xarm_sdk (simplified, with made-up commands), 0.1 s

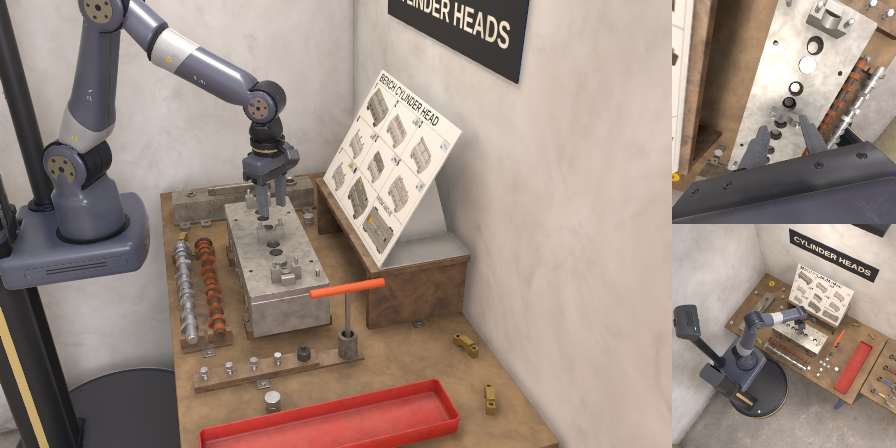R 451 -212 188, 0 0 -100, -76 -64 0, 44. Base. Camera 290 -1362 793, 22 84 -49, 97 -26 -1
arm.set_servo_cartesian([450.6, -211.5, 188.1, -180.0, 0.0, -49.9])
arm.set_gripper_position(338)
base.move(0.0, 0.0, 0.0)

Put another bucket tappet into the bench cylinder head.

arm.set_servo_cartesian([454.4, -169.4, 188.7, -179.7, 0.4, -30.7])
base.move(0.1, 0.2, 0.0)
